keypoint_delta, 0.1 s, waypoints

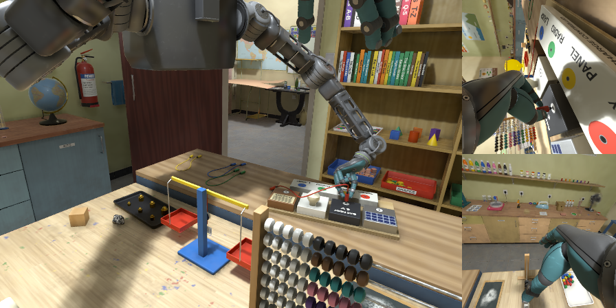R 128 -27 369, 39 89 22, 53 -1 -85, 96, tips 15 -12 123, 21 106 124, 4 106 125, -13 107 122. L 414 462 918, -11 65 -75, 99 -1 -16, 2, tips 16 -34 125, 16 -57 126, 6 -45 64, -10 -43 56. Base. Camera 539, 1 33 95, 100 -2 0

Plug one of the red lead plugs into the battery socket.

R500500500 L501504502495499499504499497t501491498i501509497m500500500r500500500 B500500499
